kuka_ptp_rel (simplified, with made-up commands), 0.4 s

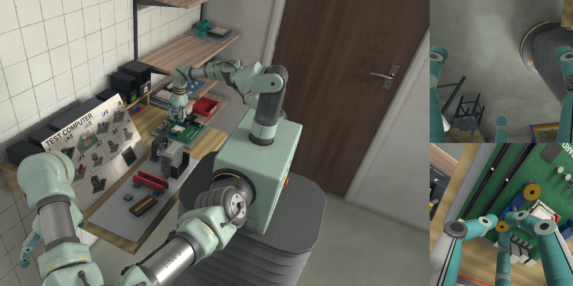R joints 94 55 -123 58 -93 77 63, 533 -537 48, 0 0 -100, -7 100 0, 13, tips 0 -14 147, 15 4 147, -10 10 146. L joints 139 81 -114 119 -124 138 -85, 329 427 307, -1 0 -100, 30 -95 0, 142, tips 0 82 147, 71 -41 147, -71 -41 147. Torso joints 368. Base. Camera -89 765 1011, 24 -76 -60, -92 -38 12

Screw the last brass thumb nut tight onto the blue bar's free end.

R: PTP_REL {A1 -0.14, A2 -0.07, A3 0.33, A4 -0.12, A5 -0.20, A6 0.17, A7 0.16}
R: GRIP(0.0)
R: SET_index({index_x -1.1, index_y 1.9, index_z -1.0})
R: SET_middle({middle_x -1.8, middle_y -2.7, middle_z 0.6})
L: PTP_REL {A1 -0.09, A2 -0.08, A3 0.00, A4 -0.08, A5 0.06, A6 -0.11, A7 0.05}
